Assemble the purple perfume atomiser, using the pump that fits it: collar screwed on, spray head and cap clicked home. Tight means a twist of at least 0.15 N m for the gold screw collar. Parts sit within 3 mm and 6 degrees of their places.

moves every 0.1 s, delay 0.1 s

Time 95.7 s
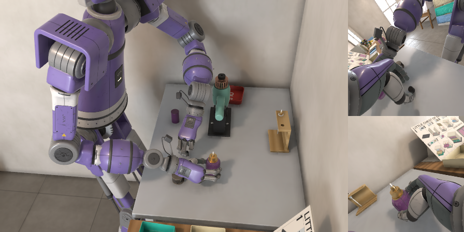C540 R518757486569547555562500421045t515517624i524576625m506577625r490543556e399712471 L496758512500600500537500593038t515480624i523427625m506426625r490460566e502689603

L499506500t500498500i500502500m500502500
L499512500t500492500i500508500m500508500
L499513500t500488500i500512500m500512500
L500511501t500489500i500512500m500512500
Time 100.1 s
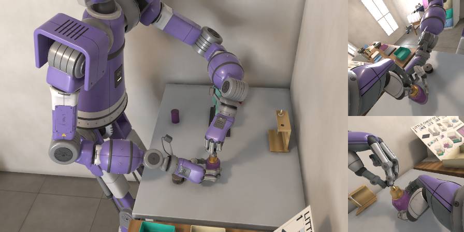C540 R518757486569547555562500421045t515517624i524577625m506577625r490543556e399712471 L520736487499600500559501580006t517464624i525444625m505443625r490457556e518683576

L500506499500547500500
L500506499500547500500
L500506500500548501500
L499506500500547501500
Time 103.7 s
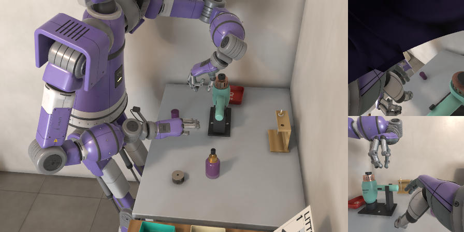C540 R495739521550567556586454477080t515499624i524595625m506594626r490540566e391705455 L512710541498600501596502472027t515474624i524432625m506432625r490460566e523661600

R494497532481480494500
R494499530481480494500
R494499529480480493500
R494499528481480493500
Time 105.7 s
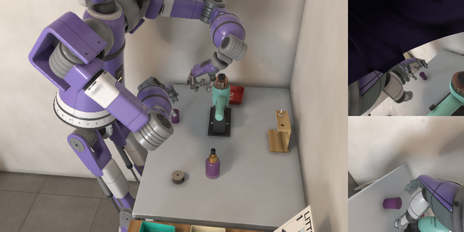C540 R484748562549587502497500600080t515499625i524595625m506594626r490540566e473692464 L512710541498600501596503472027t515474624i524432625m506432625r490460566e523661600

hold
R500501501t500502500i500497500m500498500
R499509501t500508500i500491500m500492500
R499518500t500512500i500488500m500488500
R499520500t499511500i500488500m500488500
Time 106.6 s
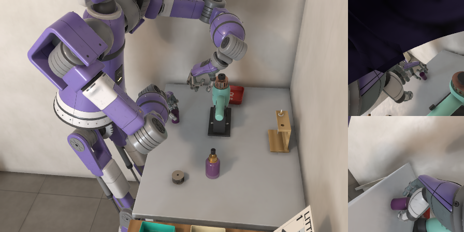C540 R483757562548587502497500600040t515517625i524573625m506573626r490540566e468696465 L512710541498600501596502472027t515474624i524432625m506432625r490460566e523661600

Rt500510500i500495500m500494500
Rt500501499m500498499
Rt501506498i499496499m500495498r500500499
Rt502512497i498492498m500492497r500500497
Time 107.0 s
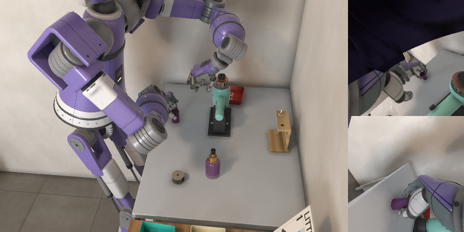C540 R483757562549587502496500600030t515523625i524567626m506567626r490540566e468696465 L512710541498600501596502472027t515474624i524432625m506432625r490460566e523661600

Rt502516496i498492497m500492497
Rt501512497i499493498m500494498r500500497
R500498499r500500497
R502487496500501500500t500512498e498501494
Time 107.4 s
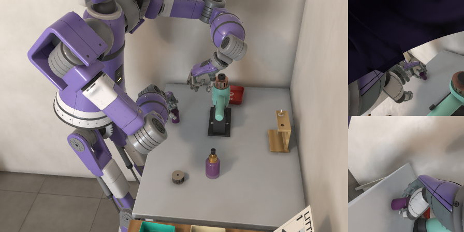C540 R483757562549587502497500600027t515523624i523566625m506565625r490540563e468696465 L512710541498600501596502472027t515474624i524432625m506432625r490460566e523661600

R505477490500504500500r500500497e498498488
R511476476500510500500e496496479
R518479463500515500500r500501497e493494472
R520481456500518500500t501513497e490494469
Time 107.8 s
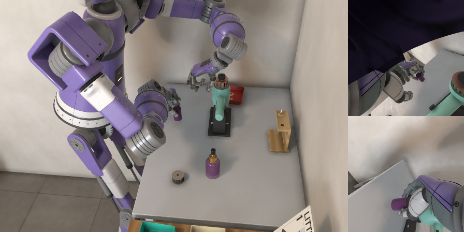C540 R487748555548587497507500600028t515523624i524566625m506565625r490540559e467695460 L512710541498600501596502472027t515474624i524432625m506432625r490460566e523661600

R521481455500519499500t501515496i499493498m500493498e490493470
R520482456500518500500t501517496i499492498m500492498r500501499
R520482457500518500500i499491498
R521481457499518500500t501514497i499492498m499493497r500501499
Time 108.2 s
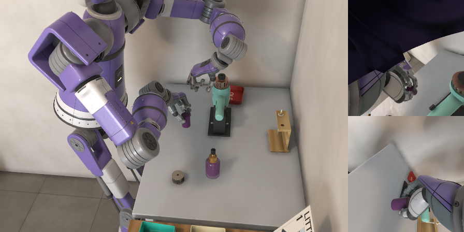C540 R495741537546588486530499595027t515523624i524566625m506565625r490541557e463692446 L512710541498600501596503472027t515474624i524432625m506432625r490460566e523661600

R522481456499518500500t501516497m499492497r500501499
R522481456500519500500t501517496i499491498r500501499
R520482457500518500500t501515497i499492498e494487481
R520482456499518499500t501513497i499493498m500494498e496485482
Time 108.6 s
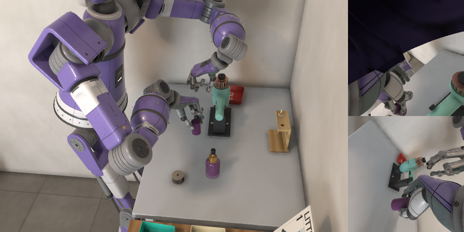C540 R506732515539588472559500581027t515523624i524565625m506565625r490543556e459688436 L512710541498600501596502472027t515474624i524432625m506432625r490460566e523661600

R521481456499518499500t501512497i499494498
R521482457499517500500
R520483459500517500500
R515493468500514500500t501512498
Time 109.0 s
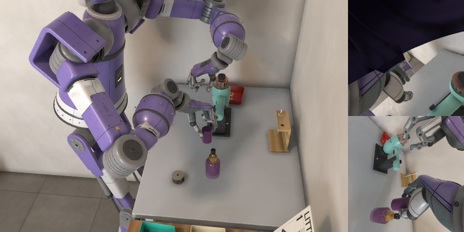C540 R514724498532587463576500565027t515523624i524565625m506565625r490543556e457681428 L512710541498600501596502472027t515474624i524432625m506432625r490460566e523661600

R510503479499509500500m500495498
R506505489
hold
hold
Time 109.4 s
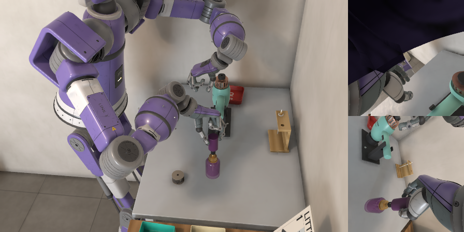C540 R519724487526587459585500553028t515522624i524565625m506565625r490543556e455679425 L512710541498600501596502472027t515474624i524432625m506432625r490460566e523661600

hold
hold
hold
R499500501
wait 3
R496500487 L501504489500492500500t500506500i500495500m500495500
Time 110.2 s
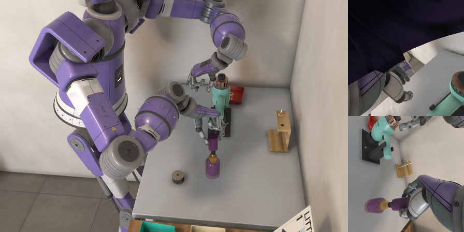C540 R519724488526587458585500553028t515522624i524565625m506565625r490543556e455680426 L512710541498600501596502472027t515474624i524432625m506432625r490460566e523661600

R491501472e478487479 L503508476500484500500
R487505460e467482473 L503510466500478499500
R485509454e460482473 L504511461500475499500
R485517455e458485478 L504513460500473499500e503507484
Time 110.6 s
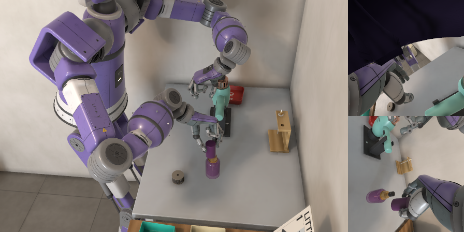C540 R516724477526587458585500553028t515522624i524565625m506565625r490543556e447675418 L513713532498600501600502493037t515479624i524427625m506427625r490460566e524663596

R486523459e463488485 L504514459500473499500
R488521466 L505513458499472499500
R492516476 L504513459499473499500
R496509488 L505513459499472499500
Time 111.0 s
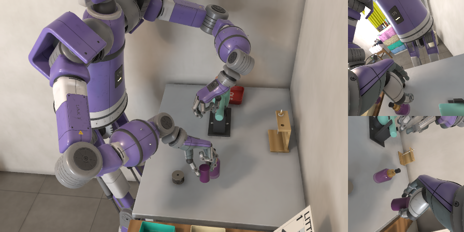C540 R510733459526587459585500553028t515523624i524565625m506565625r490543556e431669410 L516718514498600501594501534038t515480624i524427625m506427625r490460566e525667589

R499502496 L505513458499472499500
L504514458499472499500
L504514460499474499500
L503516471499480499500
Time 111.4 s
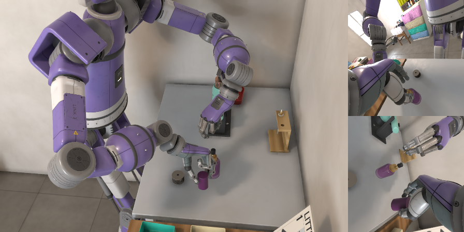C540 R509735456526587459585500553028t515522624i524565625m506565625r490543556e428669409 L518724498499600501576500565038t515480624i524427625m506427625r490460566e524672581

L502517482499487499500
L501512491500494499500
hold
hold
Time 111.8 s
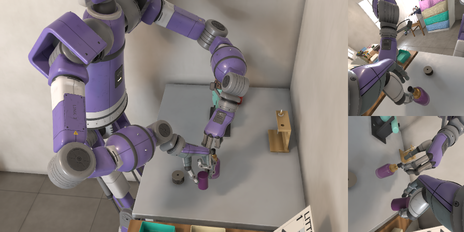C540 R509735456526587458585500553028t515522624i524565625m506565625r490543556e428669409 L519731486499600501556500583038t515480624i524427625m506427625r490460566e523676576

hold
L500506500t500495500i500505500m500506500
L500512500t500489500i500511500m500511500e499502500
L500513500t500489500i500512500m500512500
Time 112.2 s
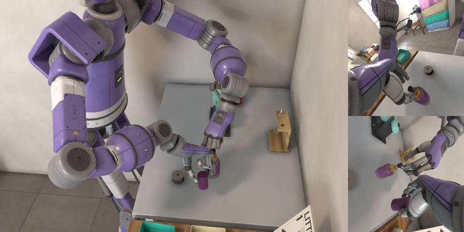C540 R509735456526587458585500553028t515522624i524565625m506565625r490543556e428669409 L519732486500600500556500583036t515479624i524428625m506428625r490460566e522676576

R500500500 L500510500t500490500i500512500m500511500
Lt500492500i500506500m500505500
Lt500502500i500501500m500500499
L500501500t501493497i499503498m500503498r500500499
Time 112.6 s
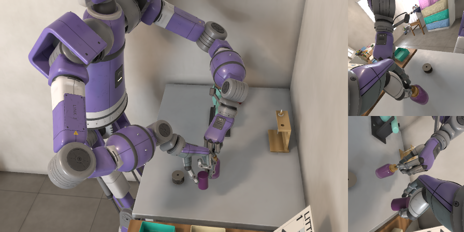C540 R509735456526587458585500553028t515522624i524565625m506565625r490543556e428669409 L519736486500600500556500583011t515468625i524441626m506441626r490460566e522677576

Lt502484494i498508497m499508496r500500497
Lt502481493i498509496m499509496
Lt501484494r500500497
Lt501482493i498511496m500509496r500500497
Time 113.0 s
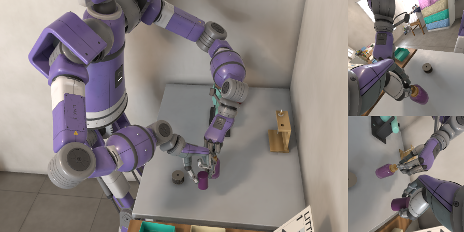C540 R509735456526587458585500553028t515522624i524565625m506565625r490543556e428669409 L519736486500600500556500583009t516466623i523442625m506443624r490460563e522677576

hold
Lt502481493m500510496r500499497
Lr500499497
Lt502480493i498511496
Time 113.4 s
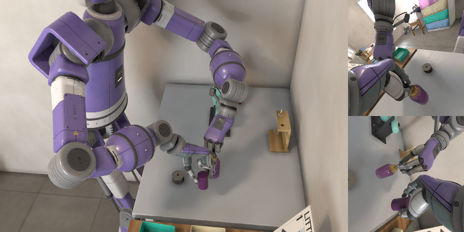C540 R509735456526587458585500553028t515522624i524565625m506565625r490543556e428669409 L519736486500600500556500583008t515466623i523442625m506443624r490459560e522677576

Lt502480492m499510495r500499497
Lt502479492i498512496
Lm499511495r500499498
L500500500500502500500
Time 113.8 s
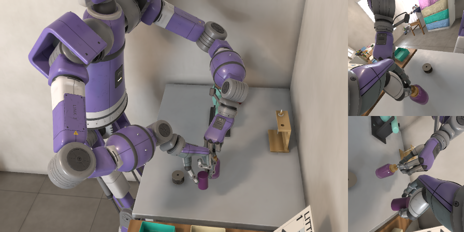C540 R509735456526587458585500553028t515522624i524565625m506565625r490543556e428669409 L519736486500600500556500583008t515466623i523442625m506443624r490458556e522677576

L500501500500517500500
L500502500500534500500
L500503500500542500500
L500504500500543500500
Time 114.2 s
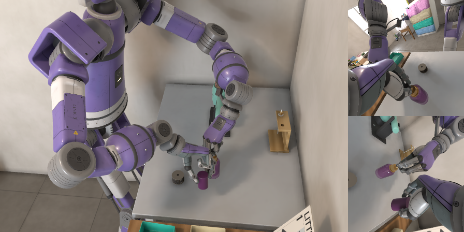C540 R509735456526587458585500553028t515522624i524565625m506565625r490543556e428669409 L519736486500600500576500566008t516466623i523442625m505444624r490457556e522677569

L500505500500542500500
L500505500500543500500t500479492m500509495r500499500
L500505500501543499500e492488455
L500505500501543499500e490488457
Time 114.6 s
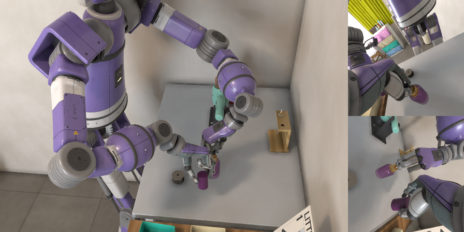C540 R509735456526587458585500553028t515522624i524565625m506565625r490543556e428669409 L519737486499600499600501506007t517466623i523442625m505444624r490457556e521674551

L500505500501543499500t498479492i498512495e487491462
L500505501501542499500e486493467
L501505501500543499500t495480492m501507497e487493473
L501505501500541499500e490495480
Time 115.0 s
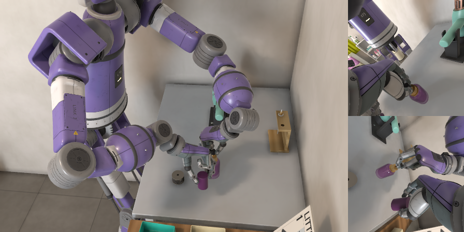C540 R509735456526587458585500553028t515522624i524565625m506565625r490543556e428669409 L519737486499600500583500445007t519465623i523442625m505445623r490456556e517669535

L501505501501525499500e494498489
Lt493481493i498514495
L501505500500502500500
hold
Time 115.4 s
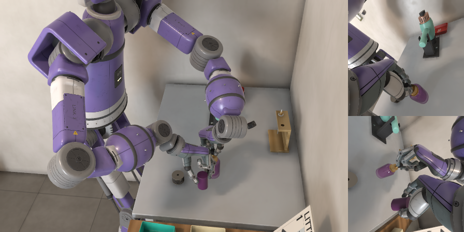C540 R509735456526587459585500553028t515522624i524565625m506565625r490543556e428669410 L519737486499600500557500418007t519465623i524441625m506445624r490456556e515667529

L501505501500500499500
Lt494480492i497512495
hold
hold
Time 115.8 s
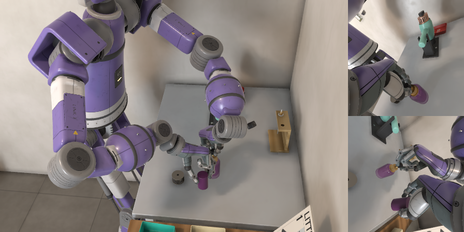C540 R509735456526587458585500553028t515522624i524565625m506565625r490543556e428669410 L519737486499600500556500417007t516465623i525443625m507444624r490456556e515667530

L501502500
L500499500
L500499500t500481493i497510496m499511495
Lt502484494i498507497
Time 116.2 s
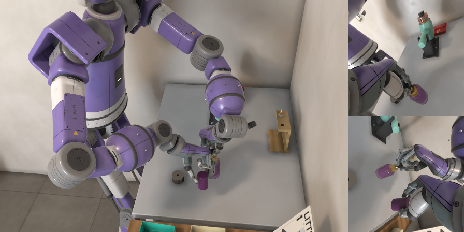C540 R509735456526587459585500553028t515522624i524565625m506565625r490543556e428669409 L519737486499600500556500417007t511465623i524444625m507442625r490456556e515667530

Lt505488496i498504498m499510495
Rt502513498m500495499
Lt505487496
hold
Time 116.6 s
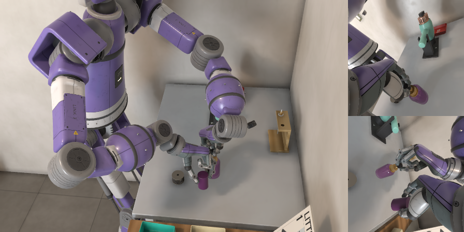C540 R509735456526587458585500553028t515523624i524565625m506565625r490543556e428669409 L519737486500600500556500417008t511466623i524444624m507442625r490456556e515667530

hold
hold
hold
L501500500501500505500
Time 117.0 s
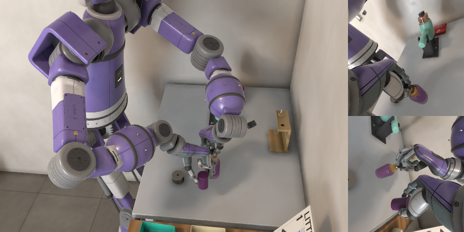C540 R509735456526587458585500553028t515523625i524566625m506565626r490543556e428669409 L519737486500600500556500417008t512466623i524443625m507442625r490456556e515667530

L502500500501500509500t504486496i499507498
L502501499501500510500
L501501499502500509500t504485495m499510495
L501501500501500505500t504484495
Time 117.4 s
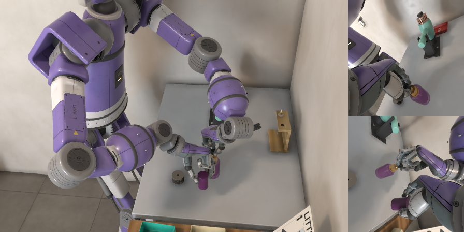C540 R509735456526587458585500553028t515523625i524566625m506565626r490543556e428669409 L520737486489599501556507417008t513466623i524444625m507442625r490456556e513667527

Li497508497m499511495
hold
Lt504483494
Lt503487495i499507497m499508496
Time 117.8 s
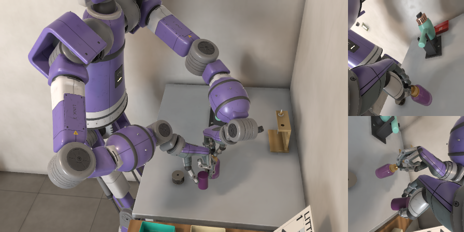C540 R509735456526587458585500553028t515523625i524566625m506565626r490543556e428669409 L520737486485599502555510417008t514466624i523443625m507443624r490456556e511667524

L500501500500501500500t501495499i500502499m500503499
L500501500500502500500t500501500i500499500m500499500
L500501500500503500500t500501500m500498500
Lt500502500i500498500m500498500
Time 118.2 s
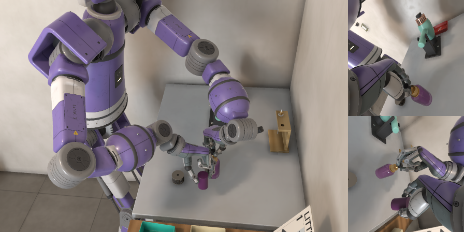C540 R509735456526587458585500553028t515523625i524566625m506565626r490543556e428669409 L520737486485599502554510416010t514467624i524442625m507442625r490456556e511667524

L500501500499502500500t500502500i500498500m500498500
Rt500512497m500494498 L500498500499502500500t500506500i500492500m500493500r500501502
L501487501498500498500t501506500i500492500m500491500r500501505
L502475502497496496500t501504500m500494500r500501505
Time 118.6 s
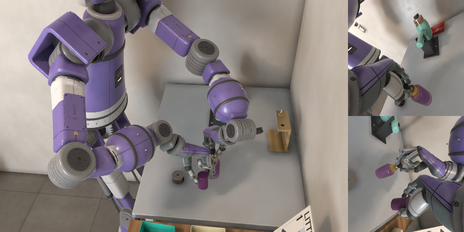C540 R509735456526587458585500553028t515523625i524566625m506565626r490543556e428669409 L520737486485599502551509415017t514470624i524439625m506438625r490457556e511667525

L505474507493488491500r500501505e531484536
L508477512490482487500r500501505e535480548
L514475522490479487500r500501504e532481556
L519471529491477488500r500501503e526483560
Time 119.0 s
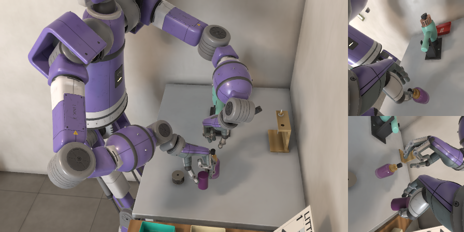C540 R509735456526587459585500553028t515523624i524566625m506565626r490543556e428669409 L522726489500600491564493423027t515474624i524433625m506432625r490458563e523660540

L521469533492475490500t500500501e519483560
L518473535495474494500
L510483534499474500500
L502493532503474505500
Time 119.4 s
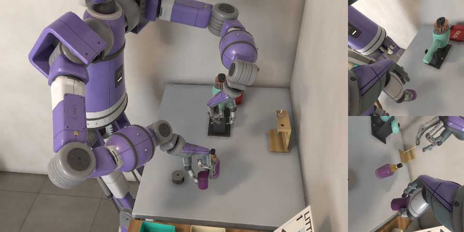C540 R509735456526587459585500553028t515523624i524566625m506565626r490543556e428669409 L530715500519597483582475449027t515475624i524432625m506432625r490459566e531653566

L496500531506474510500
L494504529506478513500
L498503525505486514500
L502501521504493513500
